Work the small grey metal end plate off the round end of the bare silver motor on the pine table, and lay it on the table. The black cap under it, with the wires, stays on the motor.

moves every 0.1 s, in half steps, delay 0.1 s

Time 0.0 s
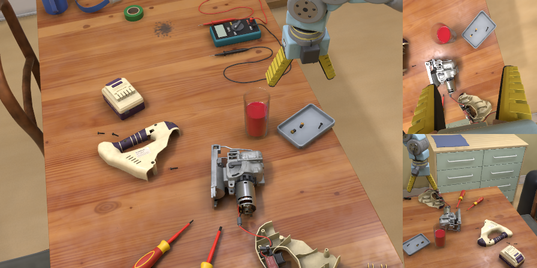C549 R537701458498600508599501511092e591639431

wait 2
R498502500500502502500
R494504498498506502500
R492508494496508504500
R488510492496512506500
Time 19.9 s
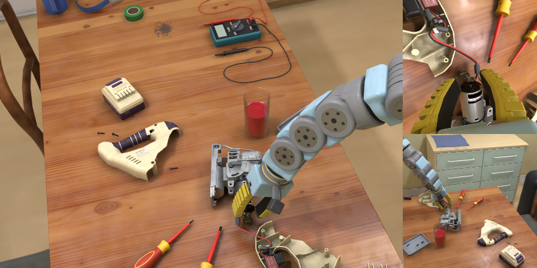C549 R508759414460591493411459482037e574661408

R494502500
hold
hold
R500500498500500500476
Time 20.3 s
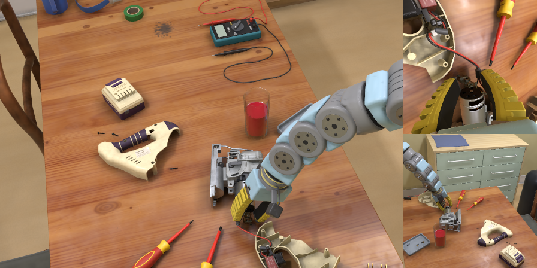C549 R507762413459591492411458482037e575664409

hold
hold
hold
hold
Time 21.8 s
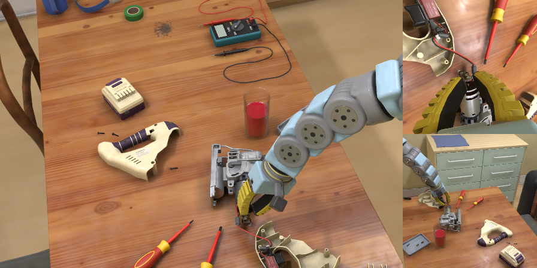C549 R509754413459591492411458482015e578658408

hold
R498508502500500496519
R498518504502500490500
R496524500502500492500
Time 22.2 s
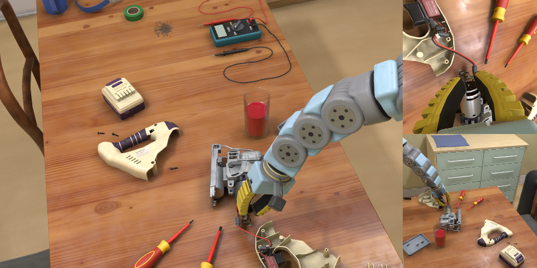C549 R508756413462592492410461482033e576660409

R496524498
R494522498
R490518500
R492516498
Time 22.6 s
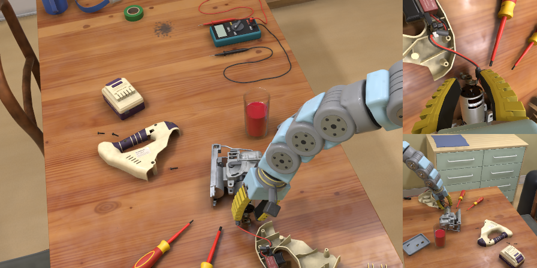C549 R507761413464593492409463482035e574665408

R496512500
R498506500
hold
hold
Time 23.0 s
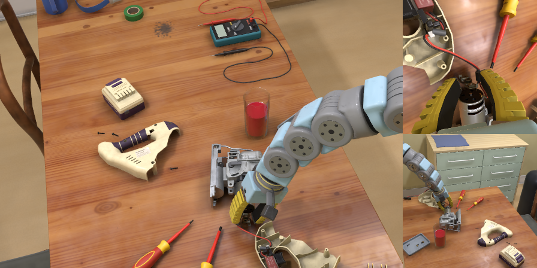C549 R506763413464593492409463482035e574667408

hold
R500500500500500500465
hold
hold
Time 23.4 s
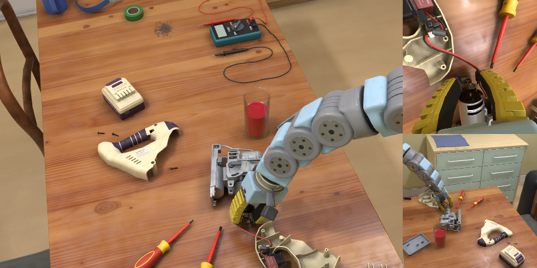C549 R506763413463593492409463482022e574667408

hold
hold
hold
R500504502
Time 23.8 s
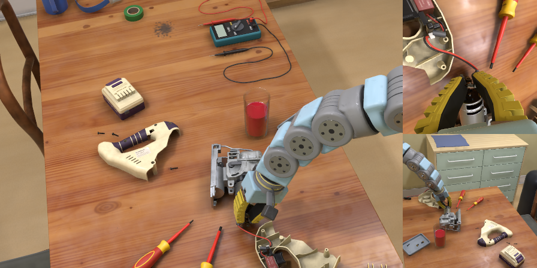C549 R506762413464593492409463482010e574667408

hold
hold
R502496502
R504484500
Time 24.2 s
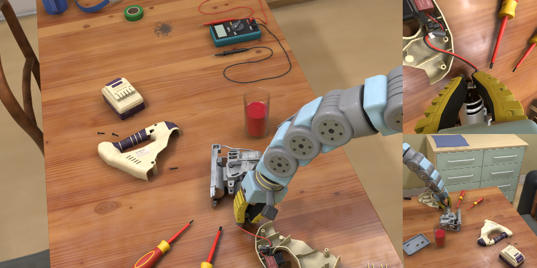C549 R506762413464593492409463482010e574667408

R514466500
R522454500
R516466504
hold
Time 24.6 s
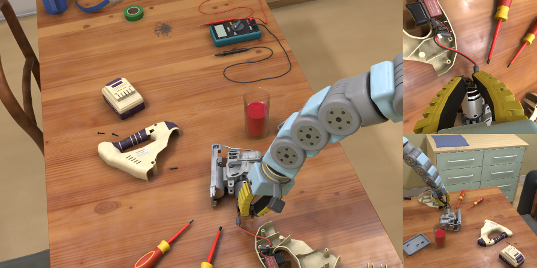C549 R510754413463593493409462482013e575658407

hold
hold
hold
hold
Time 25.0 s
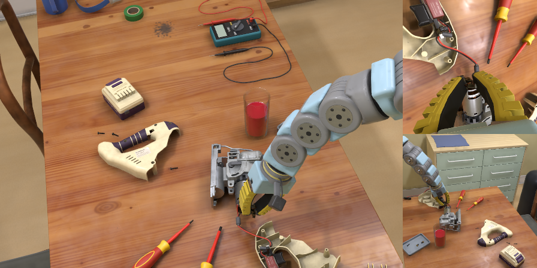C549 R510754413464593492409463482013e575656408

R504498504494506500500e510504512
R510494506490512500500e526508522
R514494506486514500500e530514528
R514498504486514500500e532514528
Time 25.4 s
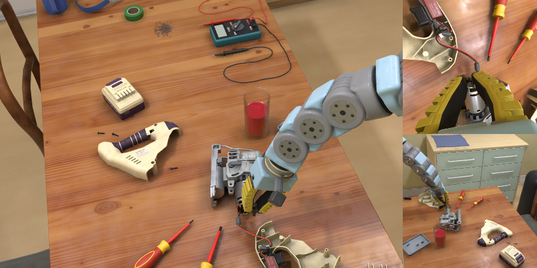C549 R512753414463592490408462491009e579658411

R512498506486512502500e524512526
R510498508486512502500e524510526
R510498508486514502500e520506522
R512498506486514502500
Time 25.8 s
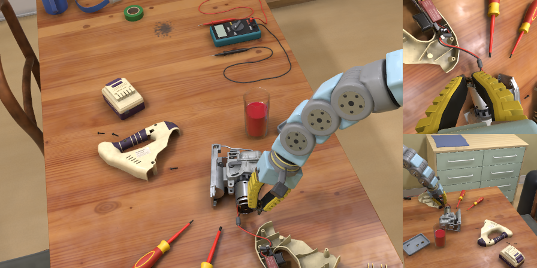C549 R514752415461591485408461504009e584659416

R512498508486514502500
R510500508486514500500
R510500508486514500500
R510500508486512502500
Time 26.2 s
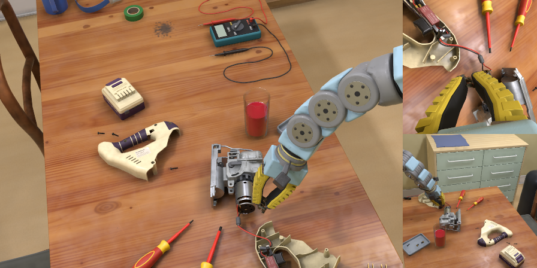C549 R516752417458589481409461517009e587660419

R512500508488512502500
R512502506488514500500
R510502506486514500500
R510502510486514502500
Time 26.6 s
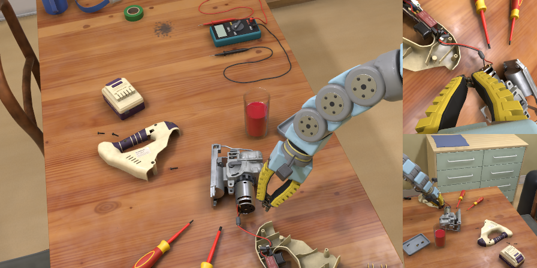C549 R519752419455586476412463531009e592662423

R510502510486514502500
R510502508486512500500
R510502508488512500500
R510504508488514502500
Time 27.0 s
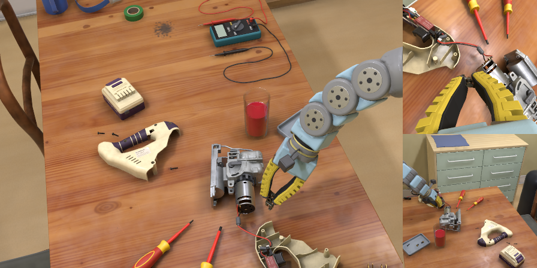C549 R521753420452583473416466542009e595663426

R510506506488514502500
R508504506488514500500
R508504508486514500500
R508506510486514502500
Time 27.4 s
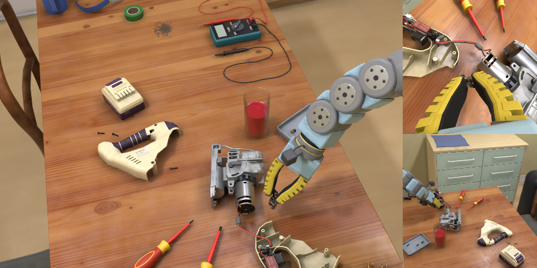C549 R523754422449580470422470554009e599666429

R508508508488512502500
R508508504488514502500
R508508504486514500500
R508508506486514500500
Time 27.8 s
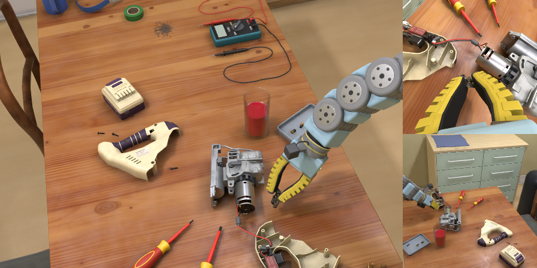C549 R525756423444576468429476566009e604670433

R504506506488514502500
R506508504488514502500
R506508506488512502500
R504508506488512500500
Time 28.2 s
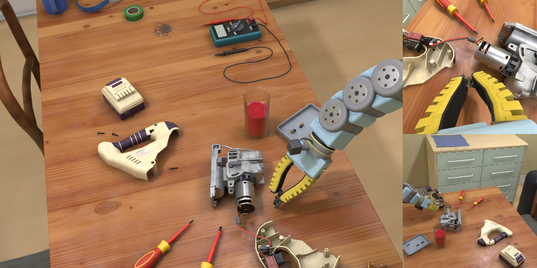C549 R526757424440573467437482575009e608674435

R504510504488514500500
R504512502488514502500
R504512502486514502500
R504510504486514500500
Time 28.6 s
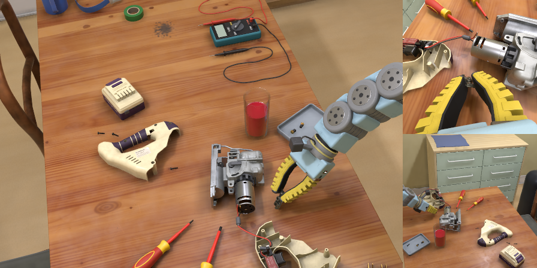C549 R527760425436570466444488582009e610677436

R502508504488514500500
R500510500488514502500
R502512500488514502500
R502512500488512502500
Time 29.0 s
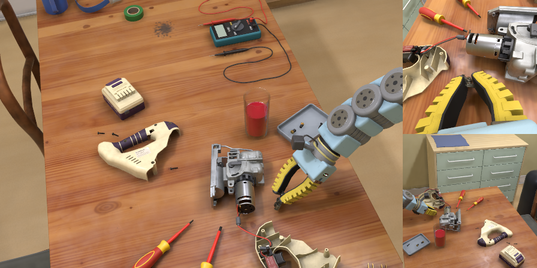C549 R527762426432565467454497589009e614683437

R502512502492508500500
R502512504
R506514504
R508518504
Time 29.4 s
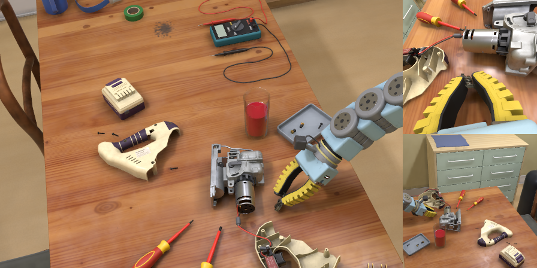C549 R528764426431564466457501590010e615685437

R506518504
R502514504
R502512502
R502510502
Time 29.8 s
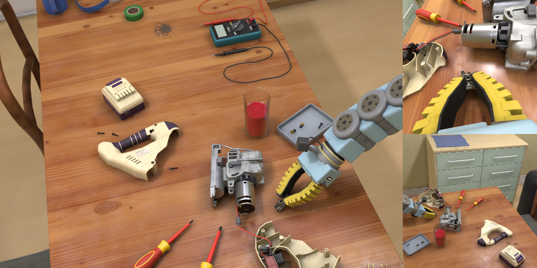C549 R530766427430563466457501590004e617687438

hold
hold
hold
hold
Re502506498
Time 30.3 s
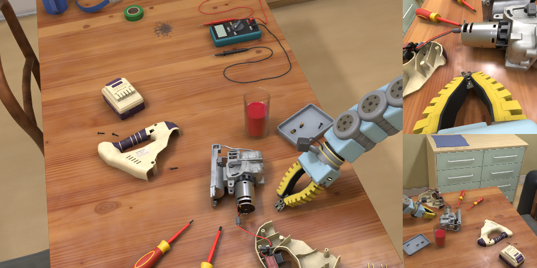C549 R529766427430563466457501590004e617688438

hold
Re504508498
hold
Re502508498
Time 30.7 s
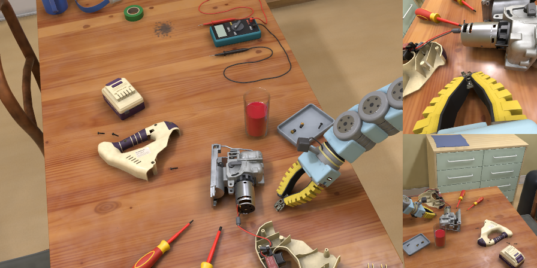C549 R529766427430563467457501590004e618690438

hold
Re504512498
hold
Re502512498
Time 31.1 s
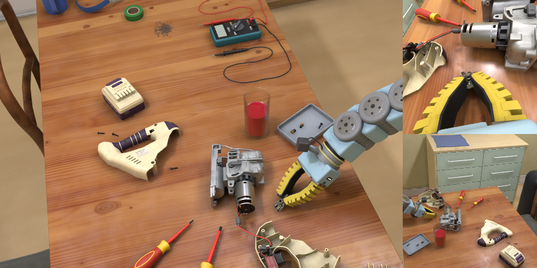C549 R529766427430563466457501590004e620691437

hold
Re502512496
hold
Re502510494
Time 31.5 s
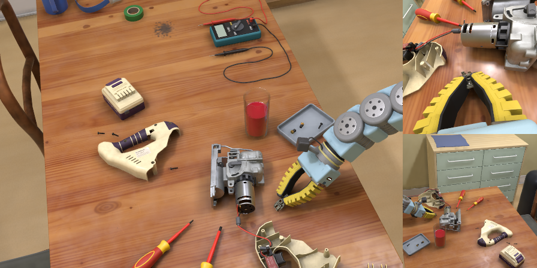C549 R529766427430563467457501590004e622694436

hold
Re502510494
R502508502502500498500
Re504512492
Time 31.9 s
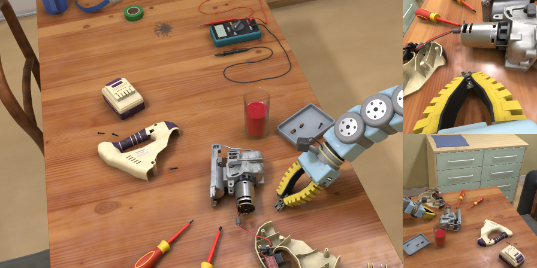C549 R529766427430563467457501590004e623697435

Re502512492
R502508500e502512490
Re502512490
Re500514490
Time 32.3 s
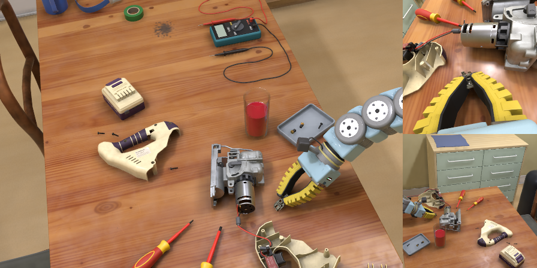C549 R529766427430563467457501590004e624700434

Re500516488
Re500514488
Re500514488
Re498518486
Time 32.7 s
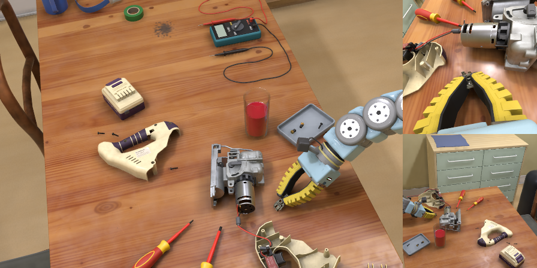C549 R529766427430563467457500590004e625704431

Re498518484
Re498516482
Re496518480
R502506500e494518478
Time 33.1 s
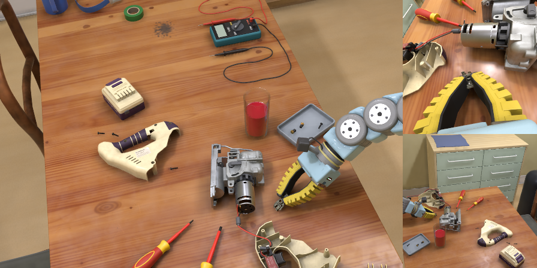C549 R529766427430563466457501590004e625707427

Re492518476
Re490520474
Re490520474
R500508502e488518474
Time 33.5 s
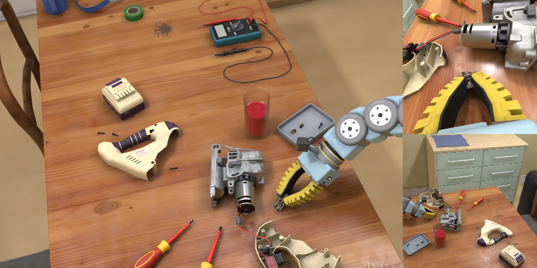C549 R529766427430563467457501590004e623711421

Re486518474
R502510502e488518476
Re490516480
Re490516480
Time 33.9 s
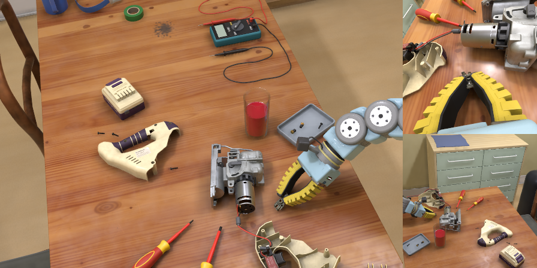C549 R529766427430563466457501590004e621715416

Re490516482
hold
R500510500e492514488
R500510502502500496540e494514486
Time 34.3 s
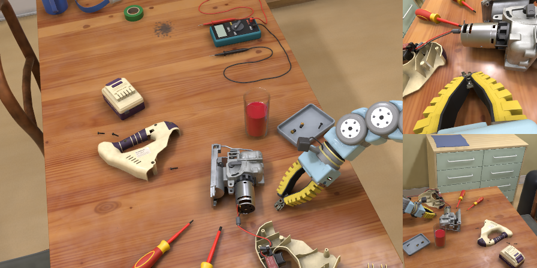C549 R530766427430563467457501590004e619718412

R500508500502500498540
R500508500502500498540
R502504498500500498540
R506502496500500498522
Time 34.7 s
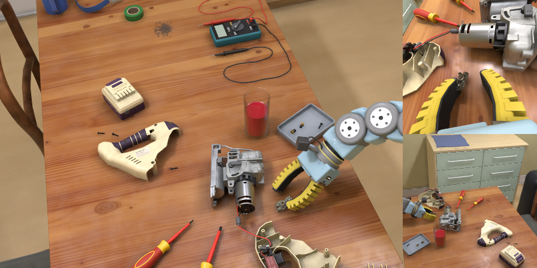C549 R529767427430563467458501591060e619719412

R512488508
R518472510
R526456512
R532440516
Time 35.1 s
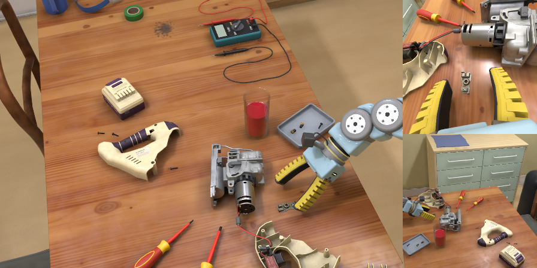C549 R533762429430564468458500591065e619719410

R532426518
R526424514
R512452508
hold
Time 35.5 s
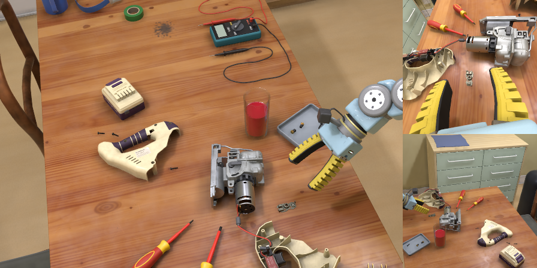C549 R540747431430564468459500591065e618713406

hold
hold
R500498500
hold
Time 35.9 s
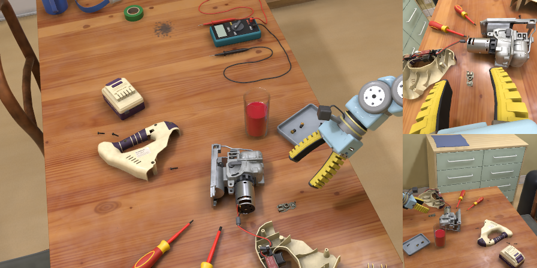C549 R540746432430564467458500591065e618712407

hold
hold
hold
hold
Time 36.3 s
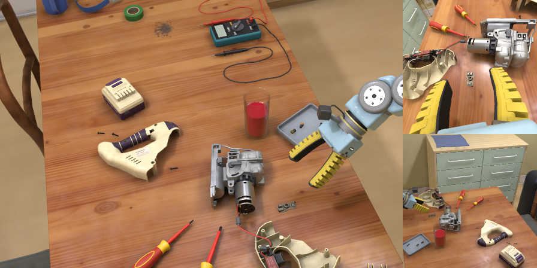C549 R540746432430564467458500591065e618712407

hold
hold
hold
hold
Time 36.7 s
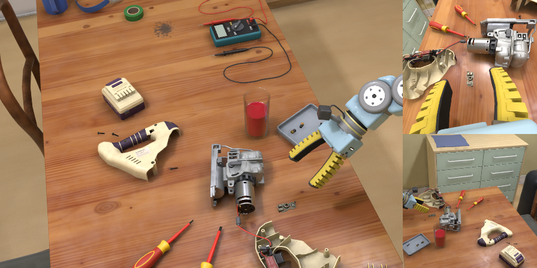C549 R540746432430564467458500591065e618712407

done
